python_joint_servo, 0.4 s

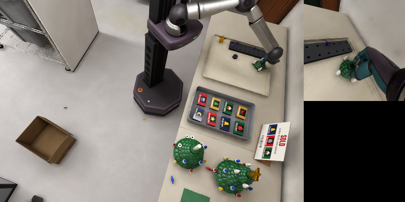R joints -55 75 -40 59 -89 -58 97, 517 487 913, -17 3 -98, 21 98 0, 18, tips 16 23 124, 15 69 126, 6 44 74, -10 40 66, -21 39 60. Torso joints 789. Base. Camera 666 -672 1953, -31 28 -91, 58 81 5
arm.servo_j([-0.968, 1.314, -0.692, 1.025, -1.560, -1.005, 1.699])
arm.gripper.move(0.018)
arm.move_thumb(0.016, 0.023, 0.124)
arm.move_index(0.015, 0.069, 0.126)
arm.move_middle(0.006, 0.044, 0.074)
arm.move_ring(-0.010, 0.040, 0.066)
arm.move_little(-0.021, 0.039, 0.060)
torso.move(0.789)
base.move(0.000, 0.000, 0.000)

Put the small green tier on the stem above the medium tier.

arm.servo_j([-0.966, 1.323, -0.688, 1.023, -1.554, -0.999, 1.691])
arm.gripper.move(0.000)
arm.move_thumb(0.015, 0.030, 0.123)
arm.move_index(0.016, 0.059, 0.124)
arm.move_little(-0.022, 0.039, 0.059)
